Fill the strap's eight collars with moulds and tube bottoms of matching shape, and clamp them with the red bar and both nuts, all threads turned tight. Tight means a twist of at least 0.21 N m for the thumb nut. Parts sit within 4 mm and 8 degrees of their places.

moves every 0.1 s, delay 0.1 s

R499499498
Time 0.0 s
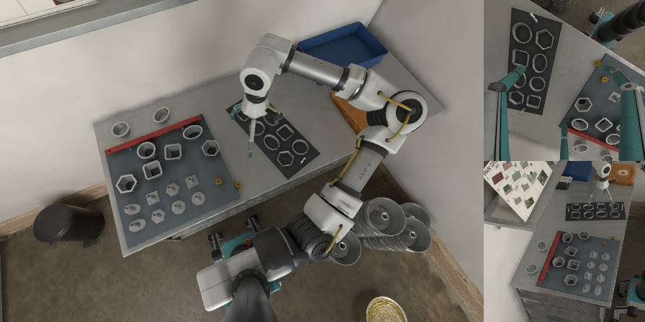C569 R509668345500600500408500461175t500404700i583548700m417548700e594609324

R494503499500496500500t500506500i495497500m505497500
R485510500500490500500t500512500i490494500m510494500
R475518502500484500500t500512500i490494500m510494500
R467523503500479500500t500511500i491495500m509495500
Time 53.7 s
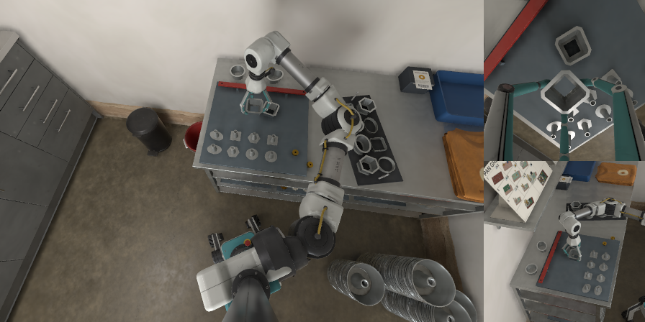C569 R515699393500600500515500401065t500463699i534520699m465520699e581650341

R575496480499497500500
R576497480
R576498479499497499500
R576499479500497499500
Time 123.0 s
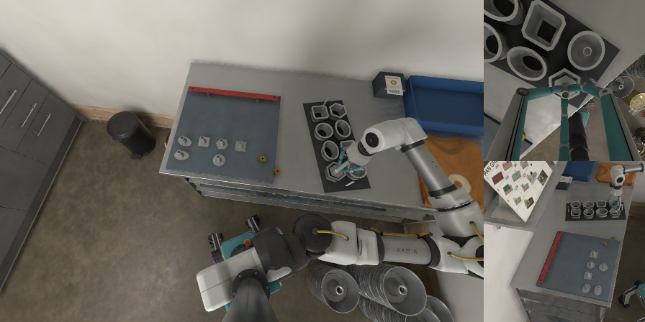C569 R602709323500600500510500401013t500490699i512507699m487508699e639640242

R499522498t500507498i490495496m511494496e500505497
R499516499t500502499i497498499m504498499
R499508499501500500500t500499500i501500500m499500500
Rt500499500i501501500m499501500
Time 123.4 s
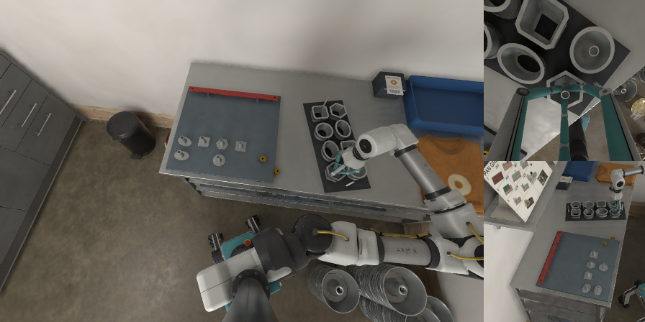C569 R602717323501600502512502401014t500489699i512508699m487508699e639641241

Rt500498500i501501500m498501500
Rt500498500i502501500m498501500
Rt500496500i503502500m497502500
Rt500495500m498501500
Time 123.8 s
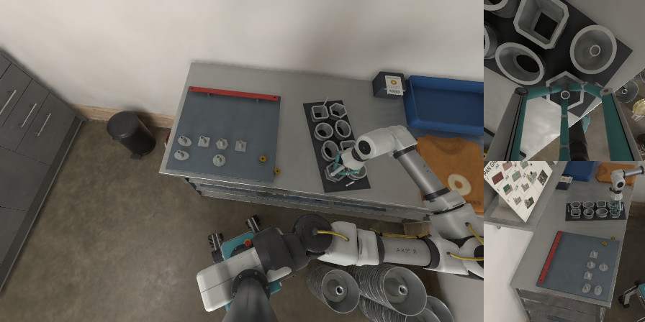C569 R602718323501600502512502401019t500487699i514509699m485509700e639641241

Ri501500500m500500499
Rm501499500
Rt500499500
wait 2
R499486499t500498500i501501500m498501500
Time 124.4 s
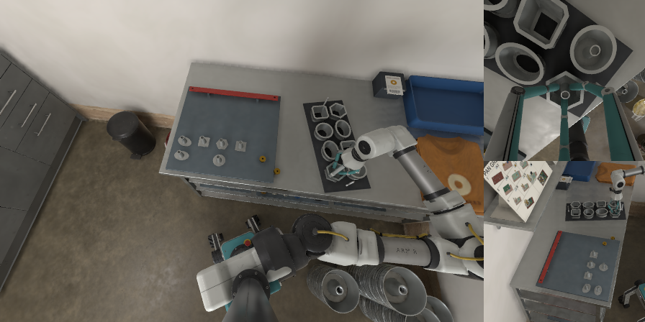C569 R602718323501600503512502401025t500481700i516509699m484509700e639641241

R496474500
R488462503500499500500
R477459506t500498500i502501500m498501500e502500522
R460466511499498500500i502501500e503503541
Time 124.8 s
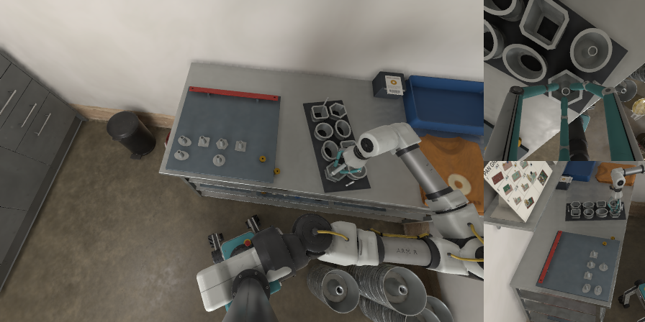C569 R601712323501600503512503401028t500479700i517510699m482510700e639641241

R444476516499497500500e503506557
R432487519e500508571
R426493520500497500500
R423497520500497500500
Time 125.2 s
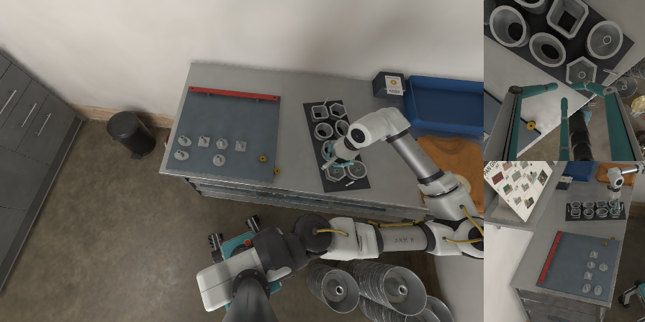C569 R587703328501600502515502401032t500478700i519511699m481511700e640642257

R422498518500497500500
R422499516500497501500
R421499514500497501500
R421499511500497501500
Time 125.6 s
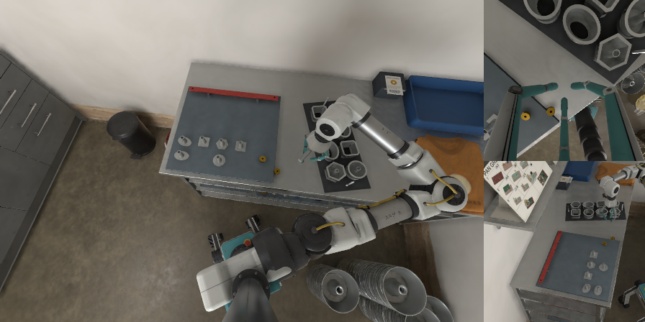C569 R564703334501600502518502402032t500478700i519511699m481511700e635647285

R421499510500497501500
R421499507500497500500e444518577
R421498505500497500500
R420498504500497500500
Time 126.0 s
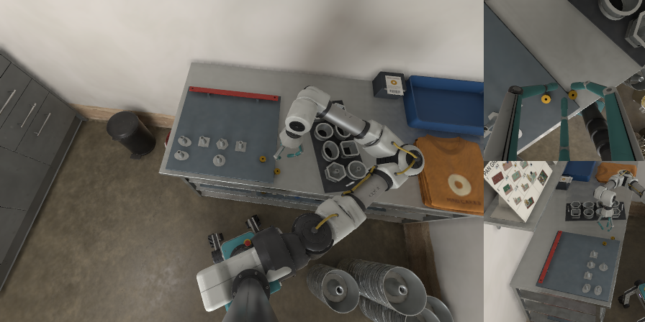C569 R540703337501600501521501402032t500478700i519511699m481511700e620654312

R420498503500497501500e435501556
R420499503500497501500e433491549
R421499503500497500500e435483542
R421499503500497500500e433484537
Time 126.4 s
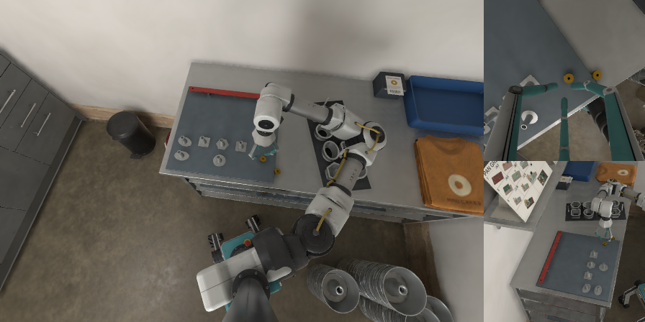C569 R515703339501600501524501403032t500478700i519511699m481511700e599655331

R421499503500497500500e432482532
R421499503500497501500e431484526
R421499503500497501500e430486521
R421499503500497501500e429492517
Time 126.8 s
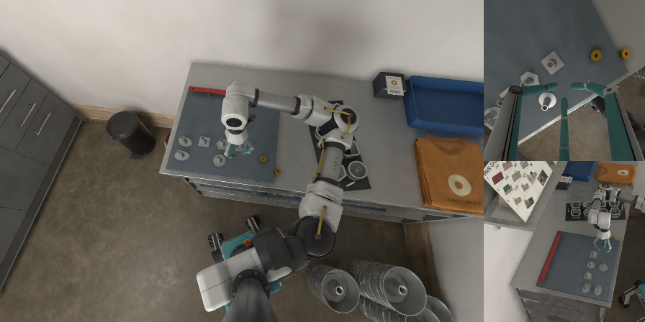C569 R491703340501600500527500404032t500478700i519511699m481511700e576649343

R421499503501497501500
R421499503501497501500
R421499503500497501500
R421498502500497501500
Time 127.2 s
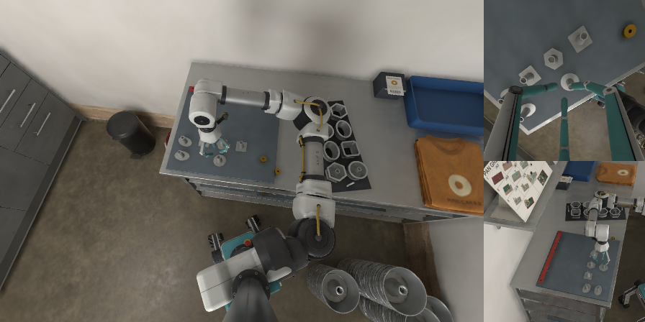C569 R467703342501600500531500405032t500478700i519511699m481511700e553647348

R422499502500497501500
R425499503501497501500
R431500502501497501500
R446506501
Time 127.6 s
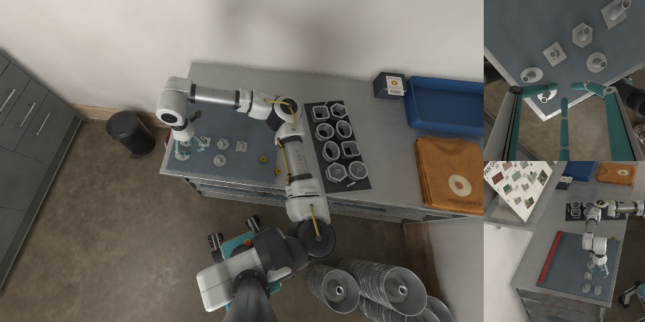C569 R444703343501600499534499406032t500478700i519511699m481511700e530645347

R462512500
R479512500
hold
hold
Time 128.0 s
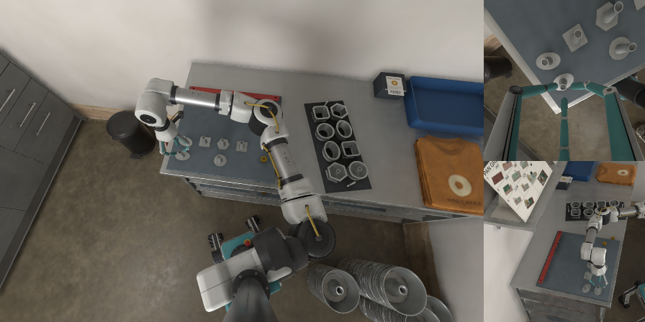C569 R430705344501600500535500406032t500478700i519511699m481511700e518646344

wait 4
R500499498
hold
hold
R501510498500498500500
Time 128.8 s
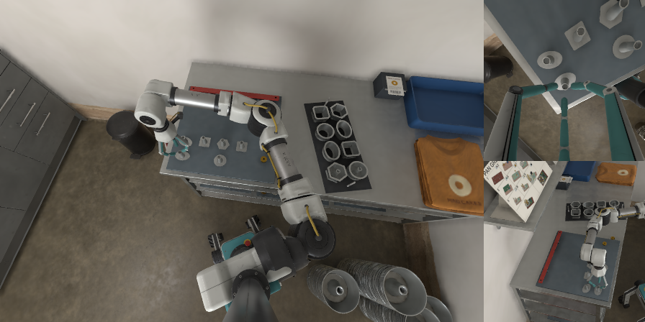C569 R429706344500600500535500406032t500478700i519511699m481511700e517646343

R501520498500497500500
R501528498
R500527499
R500519499
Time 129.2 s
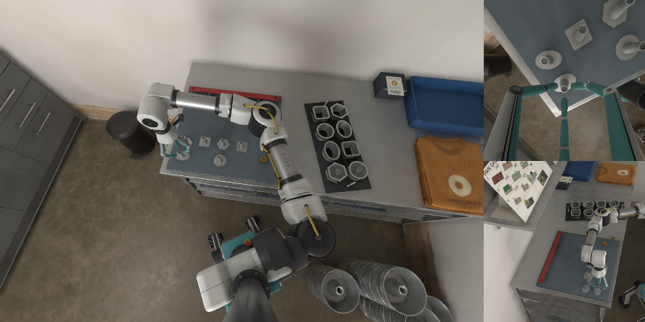C569 R429711343500600500537500407032t500478700i519511699m481511700e518649344

R500510499
hold
Rt500503500i498499500m503499500
Rt500505500i496498500m505497500
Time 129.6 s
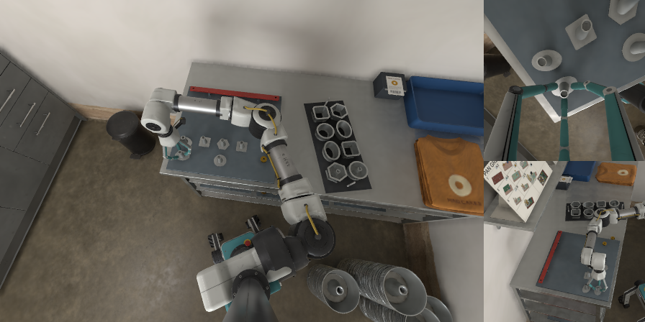C569 R429716344500600500538500407032t500478700i519511699m481511700e518651344

Rt500505500
Rt500505500i496497500m504497500
Rt500505500i496497500m505497500
Rt500505500
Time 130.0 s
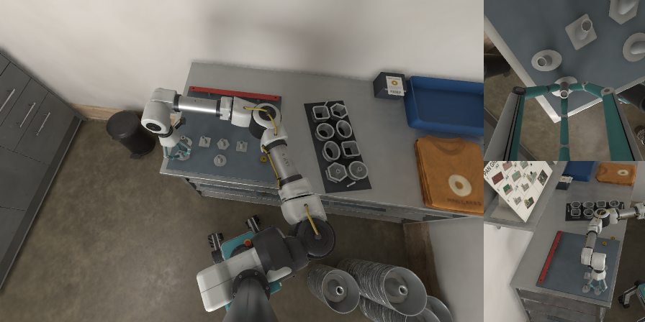C569 R429716344500600500538500407021t500484700i515509699m486508700e518651344

Rt500501500i496498500m501500500
Rt500503499i497498499m505497498
Rt500509497i490494496m512493495
Rt500512496i487492495m515491494
Ri487493495
hold
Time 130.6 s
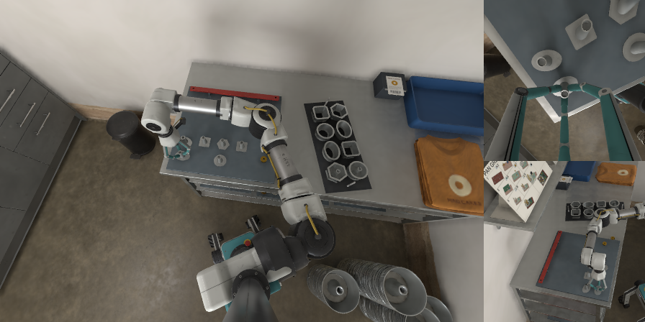C569 R429716344500600500538500407014t500487699i512507699m489507699e518651344

hold
R500487498
R500474498
R502459498500503500500
R506453498500506499500
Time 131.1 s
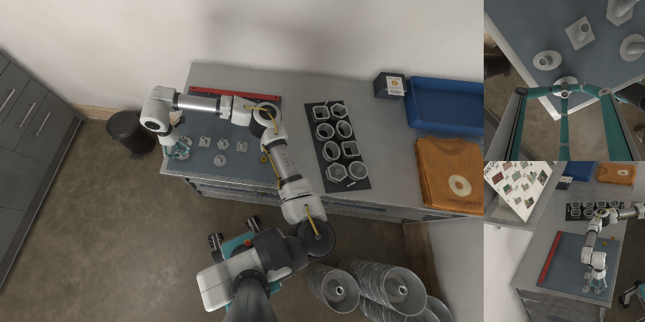C569 R429712343500600500538500407014t500487699i512507699m489507699e518650344

R518453499500509499500
R533458500500511499500
R550470500500513500500
R564482501500515500500e563485510
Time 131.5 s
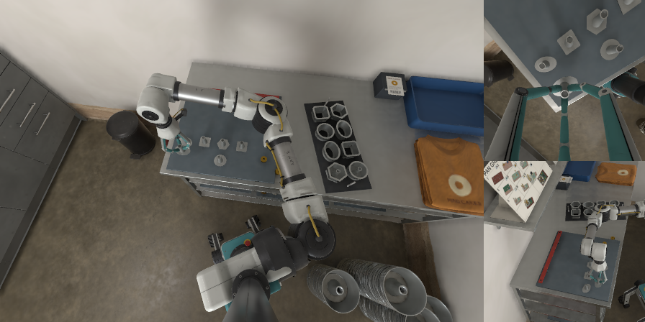C569 R436698344500600500529500404014t500487699i512507699m489507699e521643345

R572492500500516500500e573488508
R576496500500516499500i486492494m515491494
R577498499499516499500t500512495i484491493m516490493
R577499500499516499500t500514495i482490492m518489492
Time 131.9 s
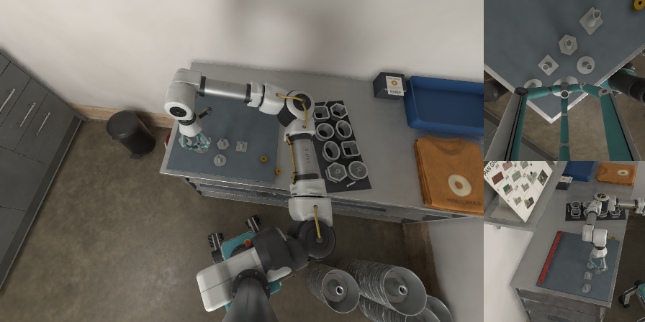C569 R457696344500600501513501401014t500487699i512507699m488507699e542639347

R577499500499516499500i481490492m519488492
R577499500500516499500t500511496i484491493m517490493
R577499499500516499500t500509497i487493495m514492494
R576499500500516499500
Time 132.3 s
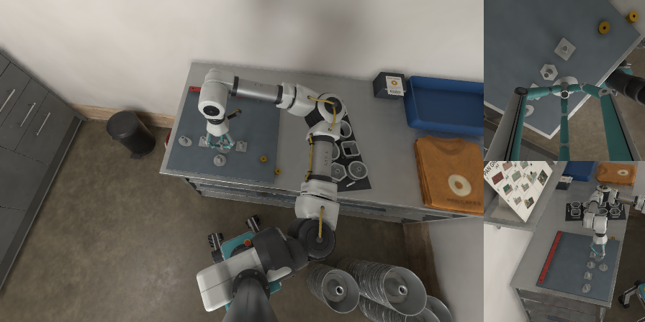C569 R481696345500600500495500400013t500488699i512507699m488507699e565641346

R576499500500516499500
R577499500500516499500
R577498500500516499500
R577498500499516500500e570505456
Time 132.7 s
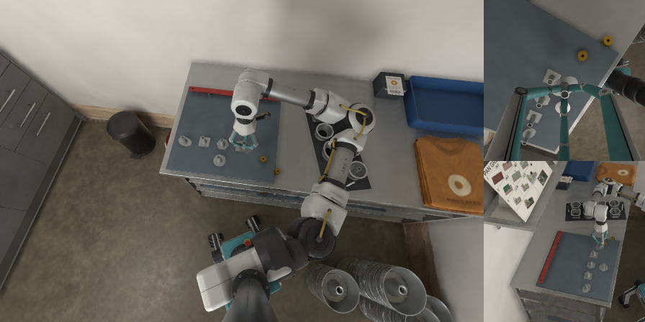C569 R505696346500600500478500402014t500488699i512507699m488507699e587643338

R576498500499516500500
R576499500500516500500
R576499499500515499500
R577499500500515499500
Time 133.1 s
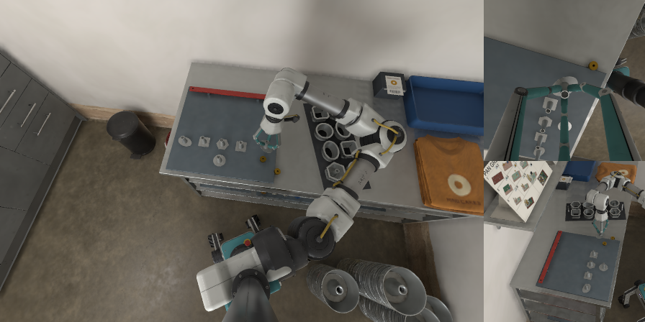C569 R528696346499600500462500408014t500488699i512507699m488507699e608645324

R577498500500516499500
R577498500500516499500
R576498500500516499500
R576498500500516499500
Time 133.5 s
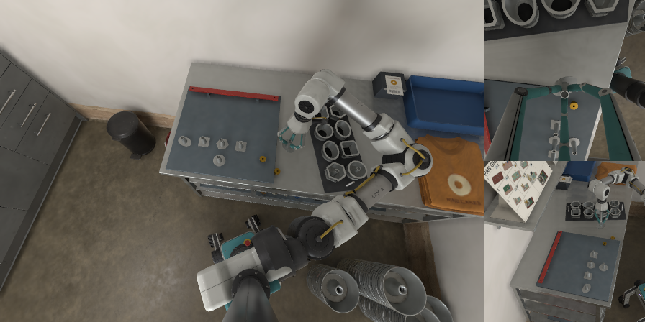C569 R552696347499600500447500415014t500488699i512507699m488507699e624648307

R577499500500516499500
R577498500500516499500
R577498500500516499500e521506447
R575500500500516499500e516506453
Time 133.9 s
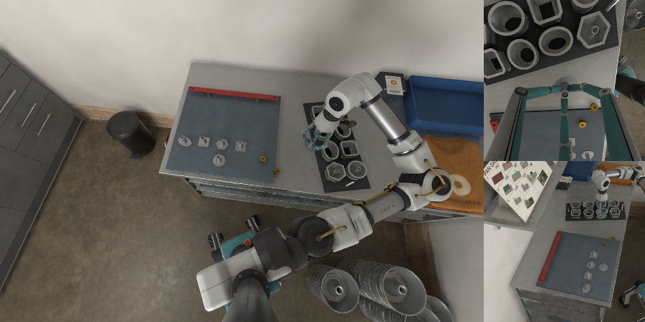C569 R575696348500600500433500426014t500488699i512507699m488507699e634650289

R569507500500515499500e513506457
R559516499500514499500e510507463
R542524499500511499500
R524526499
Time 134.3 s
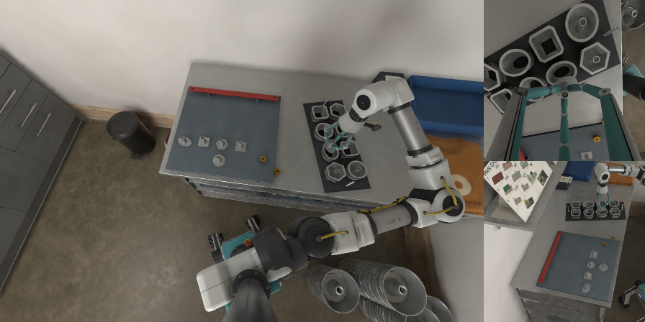C569 R597698348500600499422500438014t500488699i512507699m488507699e638651275

R510520499501504500500
R503512499
R500504498501501500500
hold
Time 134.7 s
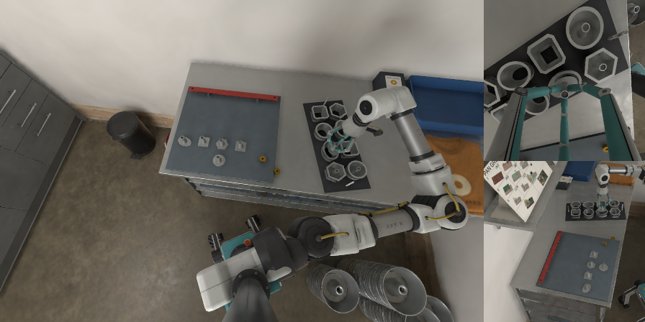C569 R601705348500600500419500441014t500488699i512507699m488507699e639652270

hold
R499498499
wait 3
R499498500
hold
hold
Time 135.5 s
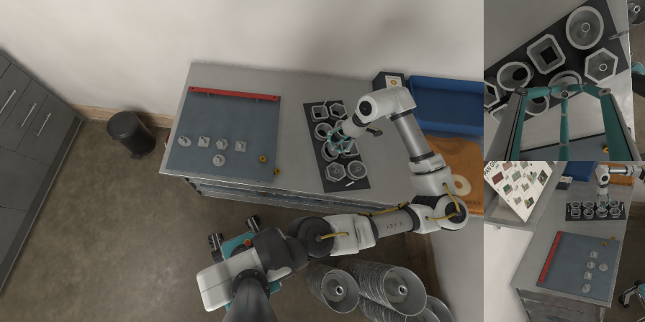C569 R601705348500600500419500442014t500488699i512507699m488507699e639652270

R499498499
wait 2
R499507498
R498516498
R499523498499499502500
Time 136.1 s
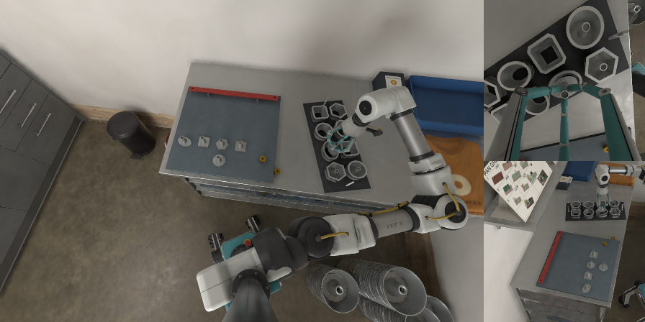C569 R601705349500600500419500442014t500488699i512507699m488507699e639652270

R500525498499499503500
R500524499
R500522499500500502500t500506498i490494496m512494496
R499515499t500502500i496498499m504498499
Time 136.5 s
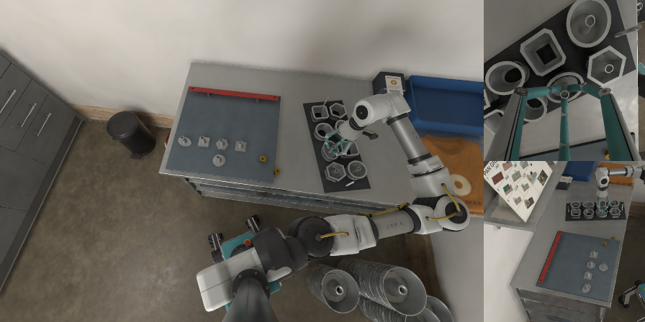C569 R601713348498600499419498441014t500488699i512507699m488507699e639652269

Rt500499500i501500500m499500500
Rt500499500i501501500m499501500
Rt500499500i501501500m498501500
Rt500498500i502501500
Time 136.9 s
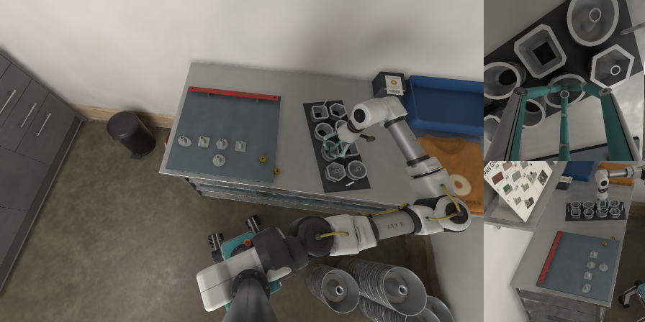C569 R600717348497600499419497441017t500486699i513508699m487508700e639652268

Rt500497500i502501500m498501500
Rm498501500
Rt500498500i501501500
hold
Rt500499500
Ri501500500
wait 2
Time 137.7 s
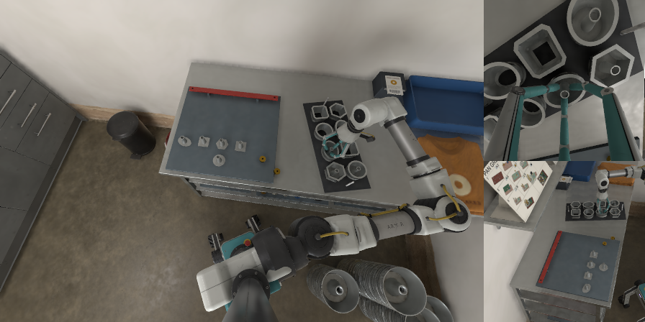C569 R600717348497600499419497441024t500482699i516509699m484509700e639652268

hold
hold
R500499498
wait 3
R498486499t500498500i501501500m498501500
R496473499e499502505
R487461500500498500500e498501512
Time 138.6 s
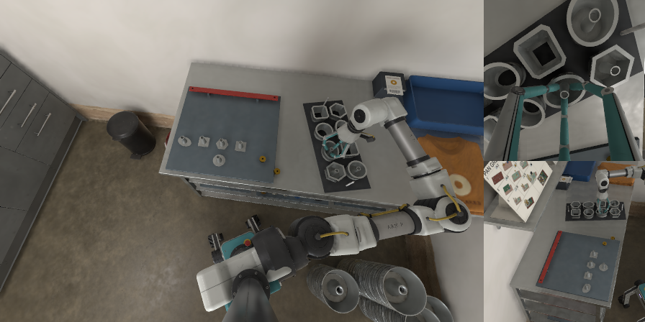C569 R601717348497600499419497441025t500481699i517510700m484509700e639652268

R475459501500495500500t500498500i502501500m498501500e496502521
R457466502500492500500t500498500
R441477503500490499500
R429487504500489499500
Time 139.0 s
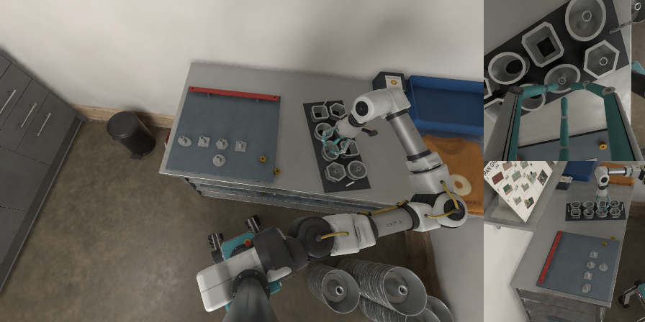C569 R595705349497600499422497438030t500478699i519511700m481511700e638652273

R423494504500489499500
R421497504500489500500
R420498503500489500500
R420499504500488500500
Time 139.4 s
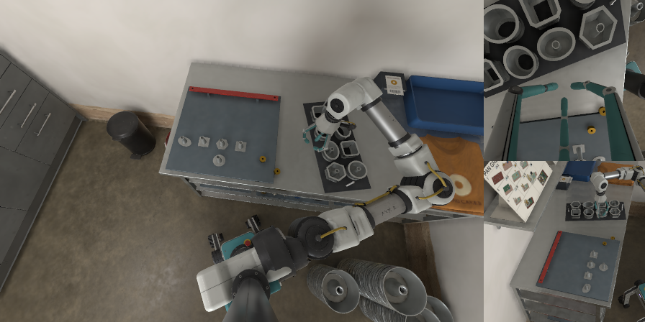C569 R573702350498600499429498429031t500478699i519511700m481511700e633650289

R420499504501488500500
R420499504501488500500e460494559
R421499504501489500500e456493557
R421498504500489500500
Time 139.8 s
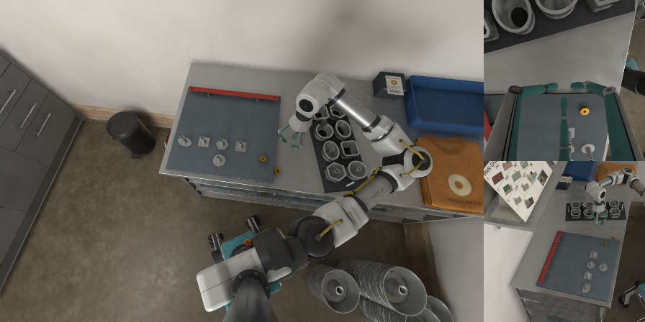C569 R548703352499600499439499421031t500478699i519511700m481511700e623649308

R421499504500489500500
R420499504501488500500
R421499503501488500500
R424499503501489500500
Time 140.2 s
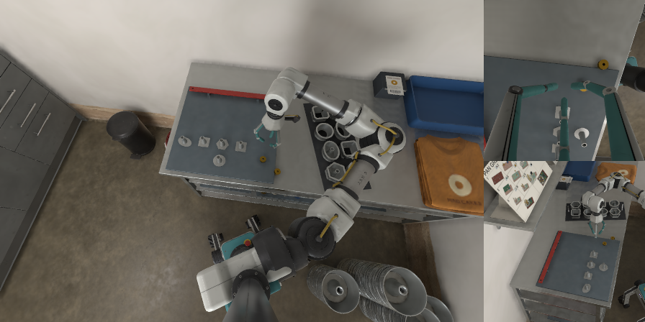C569 R524702353500600499449499414031t500478699i519511700m481511700e606647326

R431500503501490500500
R446505502501492500500e455498524
R462511500
R479510499
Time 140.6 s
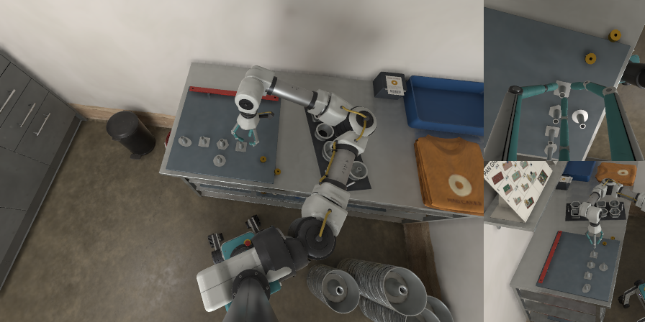C569 R503703355501600499459500409031t500478699i519511700m481511700e588646338

R490507499
hold
hold
hold
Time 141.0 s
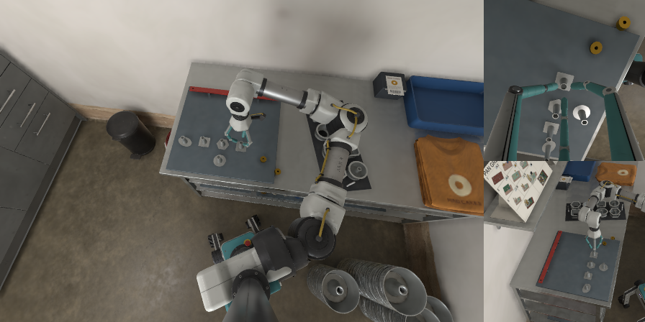C569 R498706355501600500461500408031t500478699i519511700m481511700e584646340

hold
R500510499
R500520499
R500528499
R500527499
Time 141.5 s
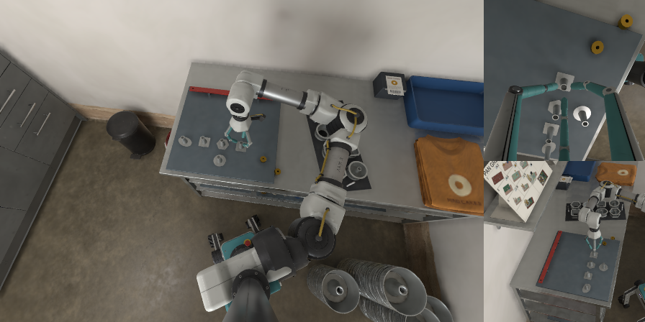C569 R498708355500600500461500408031t500478699i519511700m481511700e584647340

R500519499
hold
R499503499
Rt500502500i497498500m504498499
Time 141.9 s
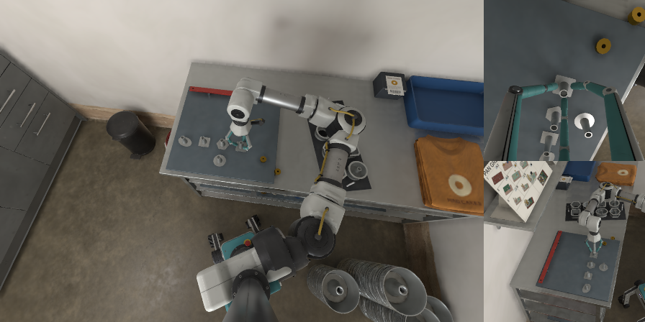C569 R498716355500600500461500408031t500478699i519511700m481511700e584651340

Rt500505500i496497500m505497499
Ri496497500m505497500
Rt500505500i495498500m504498500
Rt500505500i495498500m504498500
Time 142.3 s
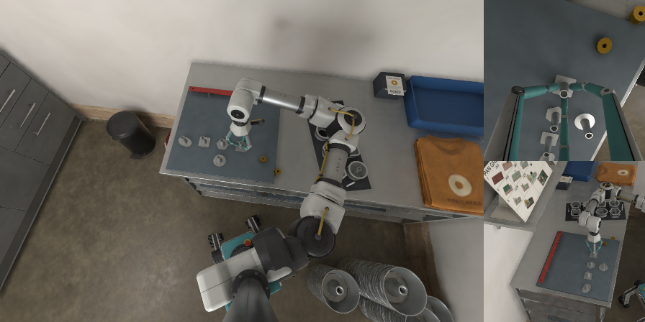C569 R498716355500600500461500408022t500482699i515508700m485508699e584651340

Ri495498500m504498500
Rt500499500i500499500m501500500
Rt500505498i493495497m507496497
Rt500511496i486491494m514492494
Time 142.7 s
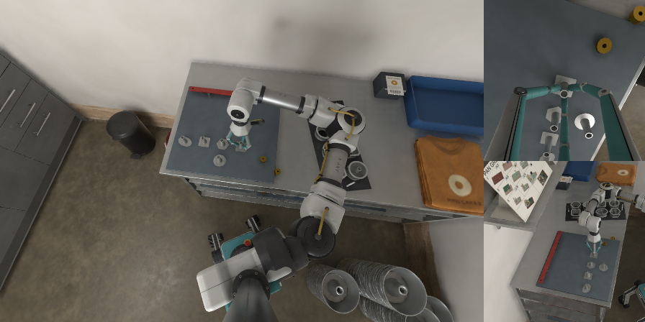C569 R498716355500600500461500408017t500484700i513507700m487507700e584651340

Rt500516494i480489491m519489491
Rm518490493
Rt500514495
Rm517489493
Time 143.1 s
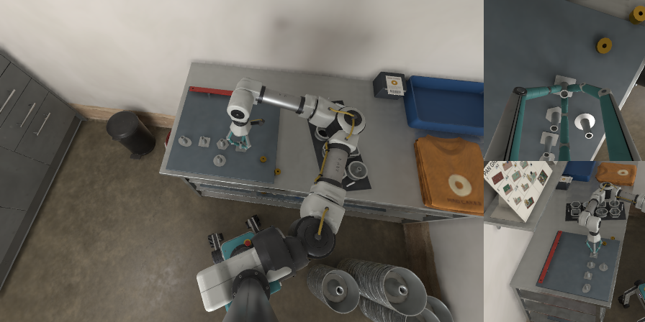C569 R498716355500600500461500408013t500487698i511507699m489507699e584651340

hold
hold
R500486499
R500473499
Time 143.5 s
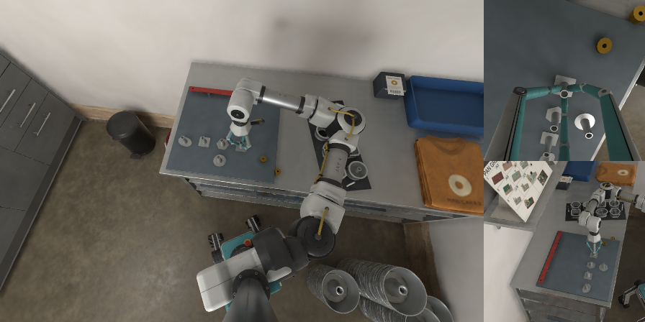C569 R498716355500600500461500408013t500487698i511507699m489507699e584651340

R502459499500499500500
R506453498
R518453497500498500500
R533458497500497500500
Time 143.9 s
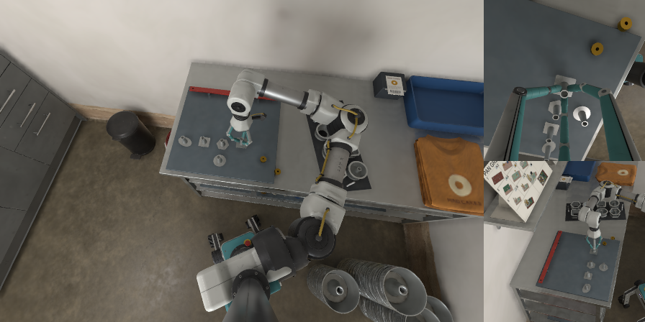C569 R499705355500600500462500408013t500487698i511507699m489507699e584647340

R550470496500496500500e543491476
R563482495500496500500
R572492495500496500500
R576497495500496500500
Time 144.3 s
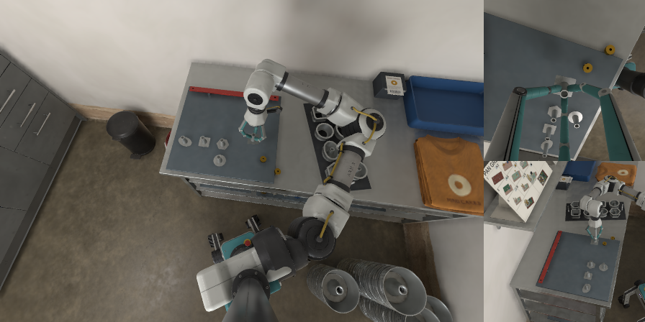C569 R514696355500600500465500406013t500487698i511507699m489507699e595644334

R577498495500496500500
R577499494500496499500
R576498494500496499500t500513496i482488492m518490493
R576499494500496499500
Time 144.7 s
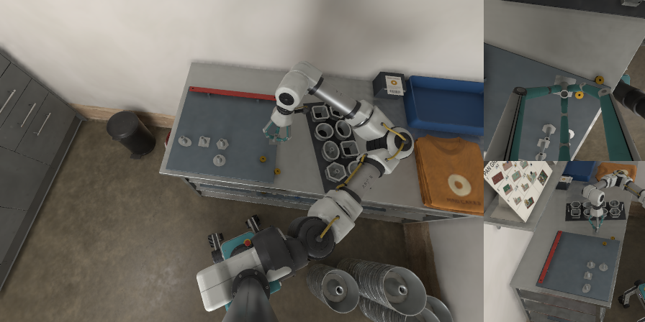C569 R537696354499600500469500405013t500487698i511507699m489507699e613646320

R576498495
R577499495500497499500
R577498495500496499500
R577498495500496499500
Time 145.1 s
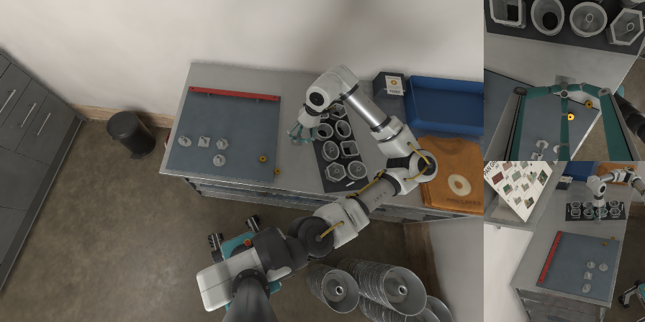C569 R561696353500600500473500404013t500487699i511506699m490507699e627649302

R577498495500496499500e525507447
R577499494500496499500e520508450
R576499494500496500500e516509454
R576499494500496500500
